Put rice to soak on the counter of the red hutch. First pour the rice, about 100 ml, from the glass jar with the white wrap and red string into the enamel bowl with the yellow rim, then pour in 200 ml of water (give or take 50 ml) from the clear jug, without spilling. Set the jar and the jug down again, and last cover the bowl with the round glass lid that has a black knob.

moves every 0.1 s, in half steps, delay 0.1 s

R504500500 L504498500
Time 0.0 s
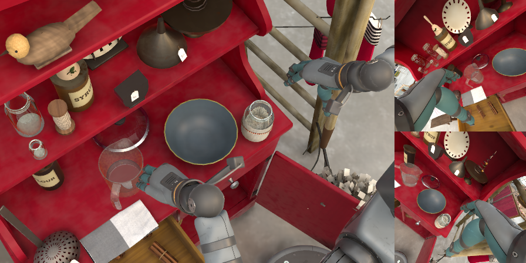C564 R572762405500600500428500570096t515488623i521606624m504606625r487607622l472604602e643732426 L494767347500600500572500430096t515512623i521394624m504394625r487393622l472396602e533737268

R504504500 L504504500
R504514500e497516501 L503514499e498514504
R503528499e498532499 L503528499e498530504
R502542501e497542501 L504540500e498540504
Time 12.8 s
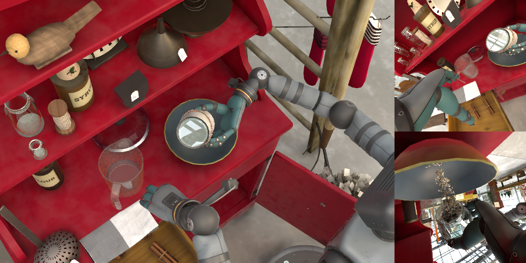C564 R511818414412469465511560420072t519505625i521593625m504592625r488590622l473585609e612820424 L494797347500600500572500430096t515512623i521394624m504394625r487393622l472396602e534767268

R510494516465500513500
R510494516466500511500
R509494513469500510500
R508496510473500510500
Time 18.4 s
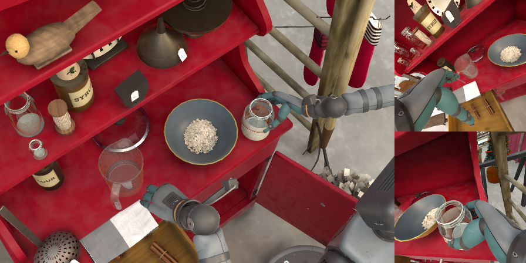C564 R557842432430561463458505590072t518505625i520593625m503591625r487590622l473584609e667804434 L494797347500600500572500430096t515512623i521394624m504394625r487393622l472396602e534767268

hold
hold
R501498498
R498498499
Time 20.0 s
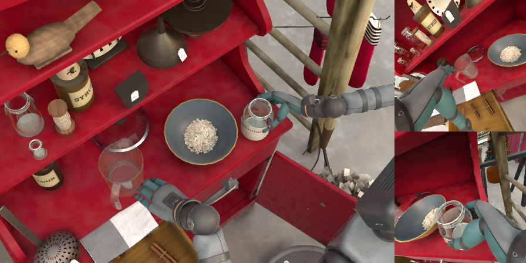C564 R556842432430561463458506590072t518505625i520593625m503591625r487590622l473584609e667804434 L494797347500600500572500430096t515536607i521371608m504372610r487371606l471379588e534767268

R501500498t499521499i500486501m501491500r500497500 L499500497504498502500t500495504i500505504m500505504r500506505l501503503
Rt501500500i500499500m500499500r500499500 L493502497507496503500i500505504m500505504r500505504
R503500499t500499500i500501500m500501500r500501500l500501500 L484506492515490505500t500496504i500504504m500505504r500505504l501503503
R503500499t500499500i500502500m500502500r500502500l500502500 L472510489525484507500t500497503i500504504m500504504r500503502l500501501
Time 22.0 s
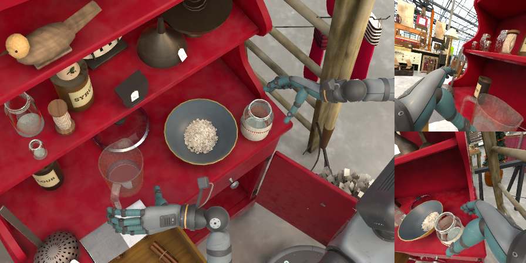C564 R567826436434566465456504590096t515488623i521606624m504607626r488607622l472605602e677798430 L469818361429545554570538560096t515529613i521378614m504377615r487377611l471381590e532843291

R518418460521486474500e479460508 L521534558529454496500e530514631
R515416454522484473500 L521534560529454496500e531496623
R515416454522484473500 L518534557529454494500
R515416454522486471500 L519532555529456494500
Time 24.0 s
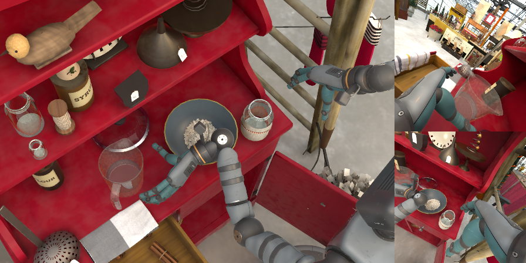C564 R578785415481597487435498576096t515488623i521606624m504607626r488607622l472605602e657769429 L475832384408537515517500599096t515529613i521378614m504377615r487377611l471381590e545838344

L487504499l501508507
L476508500r500505504
L468512503i500504503m500505503r500506503l500503503
L463514503t500499501i500503502l500501501
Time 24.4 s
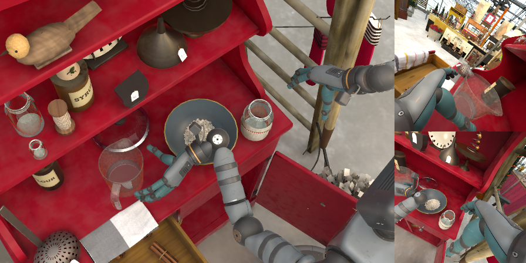C564 R578785415481597487435498576096t515488623i521606624m504607626r488607622l472605602e657769429 L471833384408537515517500599096t515524616i521384618m504383619r487382615l472388596e544837344

L461514504t500498501r500503502
L462514502t500497502r500501501
L468514503t500498501i500502501
L472510503t500493503i500505502m500503501
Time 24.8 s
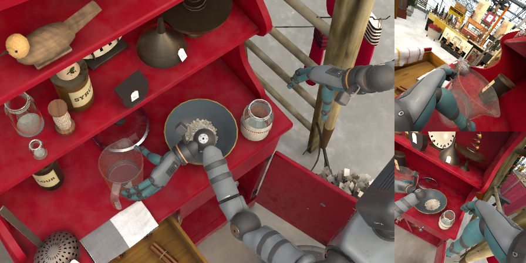C564 R578785415481597487435498576096t515488623i521606624m504607626r488607622l472605602e657769429 L463837386408537515516500599096t515521618i521386620m504386621r488386617l472388597e542832346

L479506502t500499500i500499500m500499500
L489504499t500495502i500501501m500501501r500506503l500505504
L497502497t500501500i500498499m500498499r500500499l500500501
Lr500499499
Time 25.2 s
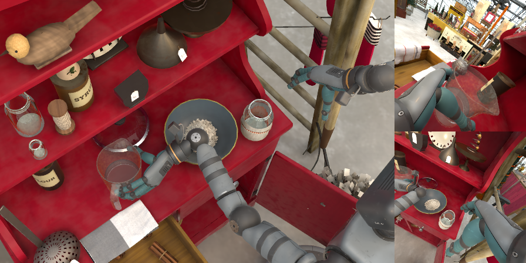C564 R578785415481597487435498576096t515488623i521606624m504607626r488607622l472605602e657769429 L459838387408537515517500599096t515519619i521387620m504387622r488388619l472390598e541828348

Lt500501500
Lt500497502i500503502m500503502r500502502l500507504
Lt500494504i500504503m500504503l500508505
Lt500493503i500505503m500504503r500504503l500507504
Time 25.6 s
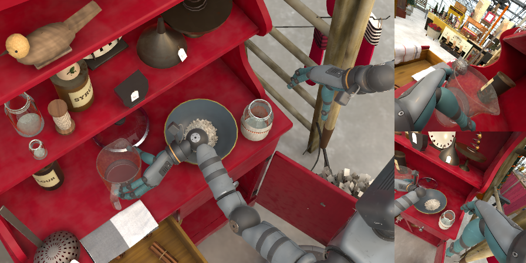C564 R578785415481597487435498576096t515488623i521606624m504607626r488607622l472605602e657769429 L459838387408537515517500599096t515520619i521387620m504387622r488387618l472395602e541828348

Lt500498500i500500499m500505503r500505503l500504502
Lm500506502r500506502l500505503
Li500500499m500506501r500506501l499505502
Lt500492503i500504502m500502500r500503500l499493497
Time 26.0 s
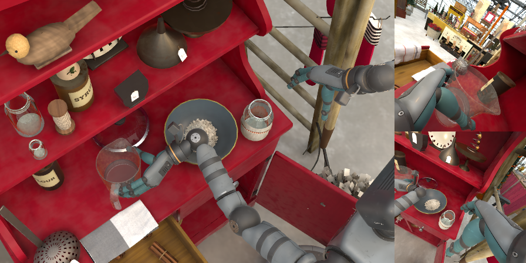C564 R578785415481597487435498576096t515488623i521606624m504607626r488607622l472605602e657769429 L459838387408537515517500599096t515519620i521388620m504392625r488393621l473405607e541828348

Lt500475506i500512505m500507501
Lt501459505i500520505m500511501
Lt501455504i500521505m500514502
Li500523505m500516502r500508502l500499499
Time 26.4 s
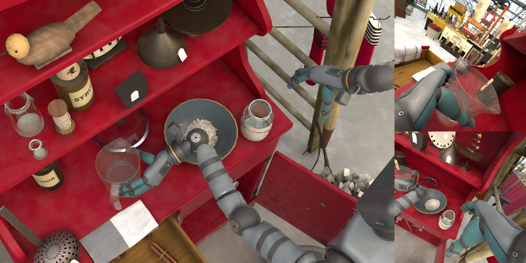C564 R578785415481597487435498576096t515488623i521606624m504607626r488607622l472605602e657769429 L459838387408537515517500599096t516515622i521390621m504392624r488395621l472399604e541828348

Lr500509502
hold
hold
hold
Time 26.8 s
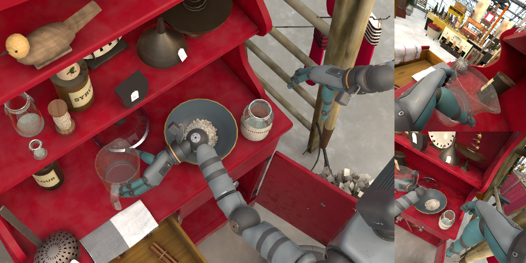C564 R578785415481597487435498576096t515488623i521606624m504607626r488607622l472605602e657769429 L459838387408537515517500599096t516514622i521390621m504392625r487396622l473401605e541828348

hold
hold
Lt499459502
L503498495
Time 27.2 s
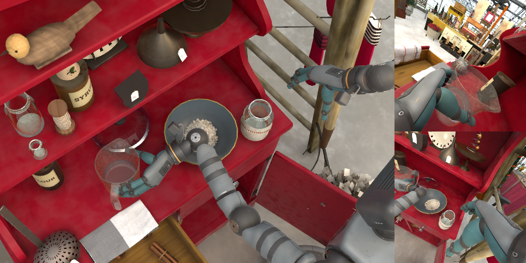C564 R578785415481597487435498576096t515488623i521606624m504607626r488607622l472605602e657769429 L459838387408537515517501599096t516514622i521390621m504392625r487396621l473401605e541828348

hold
hold
Lt498460502m501518502
hold
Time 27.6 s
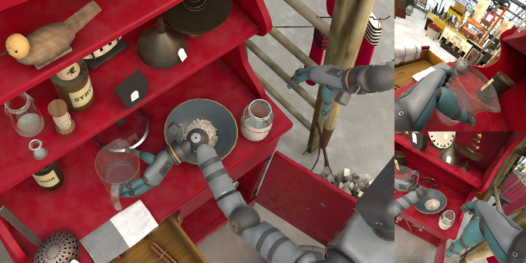C564 R578785415481597487435498576096t515488623i521606624m504607626r488607622l472605602e657769429 L459838387408537515517501599096t516513622i521390621m504391625r487395621l473401605e541828348

hold
L501494494
L501490494
L502484496t497461502r501508502
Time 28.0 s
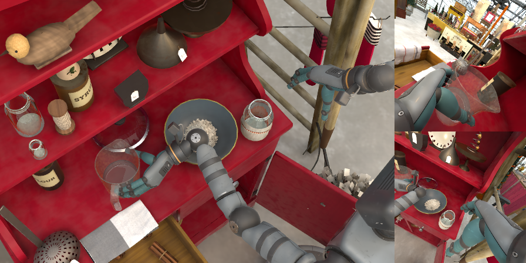C564 R578785415481597487435498576096t515488623i521606624m504607626r488607622l472605602e657769429 L459838386408537515517500599096t516513622i520390621m504391625r487395621l473401605e541829348

L503478499499502502500
L506474501498510504500
L508472502495516506500e489518477
L509472504490522508500
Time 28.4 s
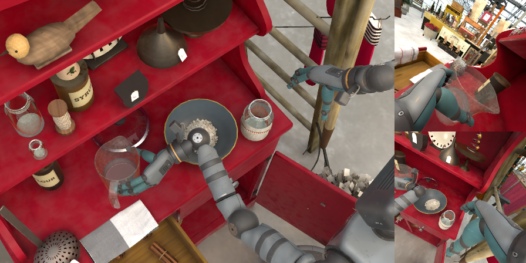C564 R578785415481597487435498576096t515488623i521606624m504607626r488607622l472605602e657769429 L459834387409536519522502598096t514513622i521390621m504391625r487395621l473401605e541830347

L509472509487530509500t501462503i500524506
L513476510486538511500
L515480511483542514500
L516482512483544514500
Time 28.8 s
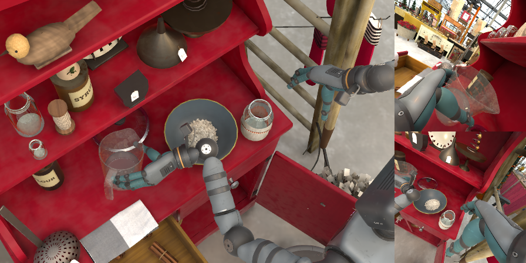C564 R578785415481597487435498576096t515488623i521606624m504607626r488607622l472605602e657769429 L462829390413533538544514589096t514513622i521389621m504391625r487395622l473401605e538837337

L518482513483546514500
L519484511482548516500
L519484507482546516500e475506429
L518486504483540512500e474496437
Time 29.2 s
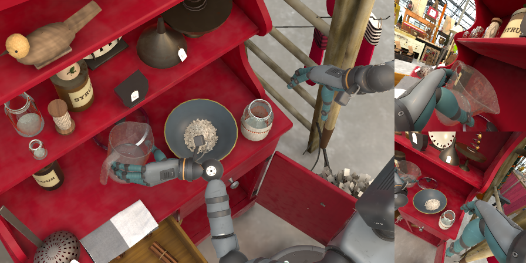C564 R578785415481597487435498576096t515488623i521606624m504607626r488607622l472605602e657769429 L466826395428532562570532564096t514514622i521390621m504392625r487395622l473401605e535843323

L515488505486536511500e478492448
L514488504489530510500t501462503e483490457
R503498499 L513490501491524509500
L509494500495514506500
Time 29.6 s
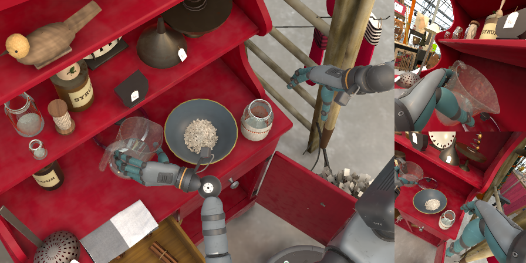C564 R577785415481597487435498576096t515488623i521606624m504607626r488607622l472605602e657769429 L469824396443534575580543541096t515514622i521390621m504392625r487395622l473400605e530842310

hold
L503496499500500500500
L503496499500500500500
hold
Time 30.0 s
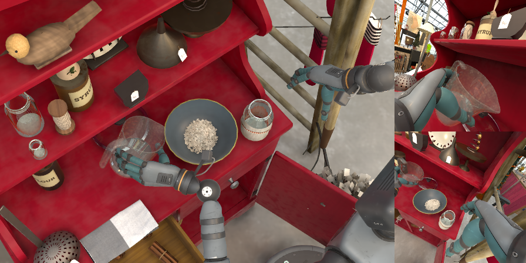C564 R578785415481597487435498576096t515488623i521606624m504607626r488607622l472605602e657769429 L470824397446535577582545537096t515514622i521390621m504392625r487395622l473400605e530842307

hold
hold
L500496500
Lt500463503i499524505m501518502
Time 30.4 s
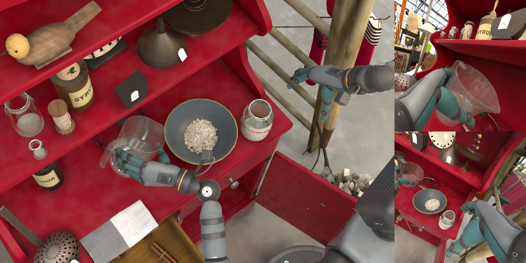C564 R578785415481597487435498576096t515488623i521606624m504607626r488607622l472605602e657769429 L470824397446535577582545537096t515514622i521390621m504392625r487395622l473400605e530842307

L502496501
hold
hold
hold
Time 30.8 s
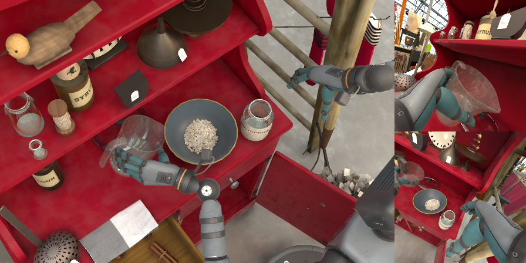C564 R578785415481597487435498576096t515488623i521606624m504607626r488607622l472605602e657769429 L470824397446535577581545537096t516514622i520390621m503392625r487396622l473400605e530841307

L505496498498500504500
L507496499497500505500
L509496500496502509500t498464503i500523505
L513496501494502513500
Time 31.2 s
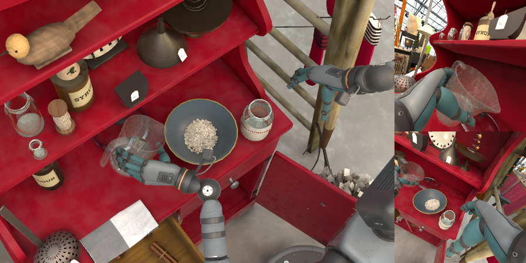C564 R578785415481597487435498576096t515488623i521606624m504607626r488607622l472605602e657769429 L470824397445535576580547536096t516514622i520390621m503392625r487396622l473400604e530842307

L516496503490502517500
L520496505488502521500
L522496504486504525500
L524496505486504526500
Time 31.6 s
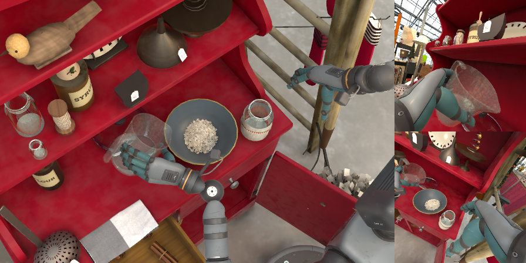C564 R578785415481597487435498576096t515488623i521606624m504607626r488607622l472605602e657769429 L474824399442533574574560530096t516514622i520390621m503392625r487396622l473399604e530842306

L524496505484504526500
L522496504486504525500e495494496
L520496505487502523500t497464503i501523505m502518502e495494497
L518494504488502521500
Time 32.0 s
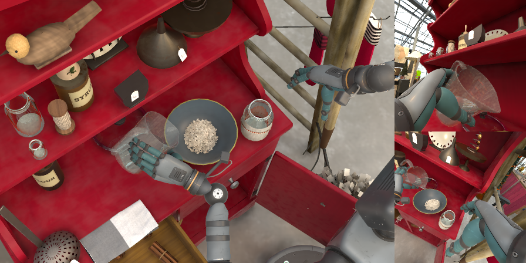C564 R578784415481597487435498576096t515488623i521606624m504607626r488607622l472605602e657769429 L478824400438531573562576520096t516514622i520390621m503392625r487396622l473399604e530842304

L514496502489502519500
L513496501492502518500
L509496500493500515500
L506494501494500513500t496465503
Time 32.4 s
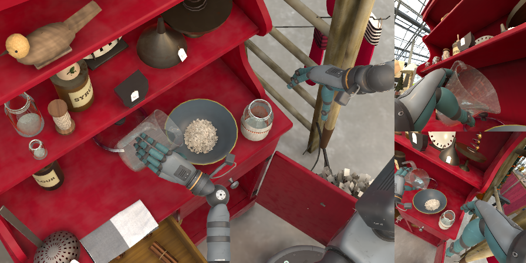C564 R578785415481597487435498576096t515488623i521606624m504607626r488607622l472605602e657769429 L481823401435528571551585513096t516514622i521390622m504392625r488396622l472399604e530842304

L504494500494500513500
L504494500495500511500
L504494500495500511500
L504494500495500511500
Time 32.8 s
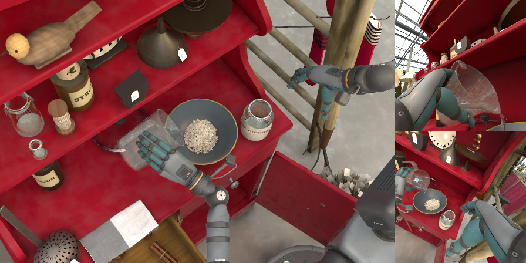C564 R578785415481597487435498576096t515488623i521606624m504607626r488607622l472605602e657769429 L481822401433526570544589509096t515514622i521390622m504392625r488396622l472399604e529841303

L507496499496500509500
L507496499496500509500
L504496500496500509500
L504496500496500509500
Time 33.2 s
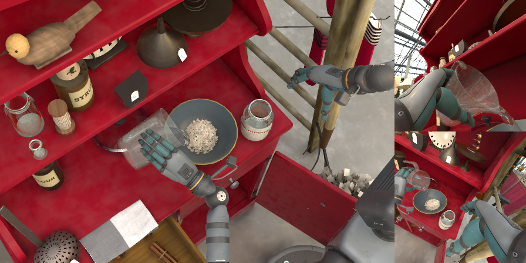C564 R578785415481597487435498576096t515488623i521606624m504607626r488607622l472605602e657769429 L482822402431524569537593506096t515514622i521390622m504392625r488396622l472399604e529841303

L504496500498500510500
L504496500498500510500
L506496501496500509500
L507496499497500507500
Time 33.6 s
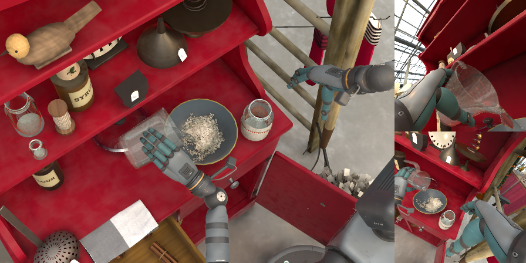C564 R578785415481597487435498576096t515488623i521606624m504607626r488607622l472605602e657769429 L483822402430521568531595503096t515514622i521390622m504392625r488396622l472399604e529841303

L505496498497500505500
L503496499497500505500
L503496499
L503498499499500502500
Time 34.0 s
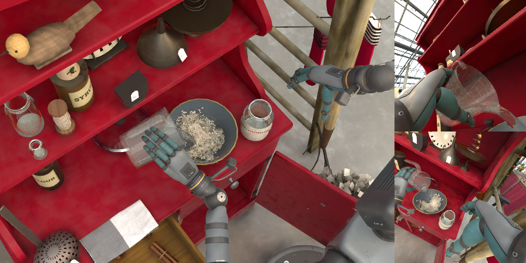C564 R578785415481597487435498576096t515488623i521606624m504607626r488607622l472605602e657769429 L483821402429520567527596501096t515514622i521390622m504392625r488396622l472399604e529841303

L503498499499500502500
Lt498465503m500519502r500509502
hold
hold
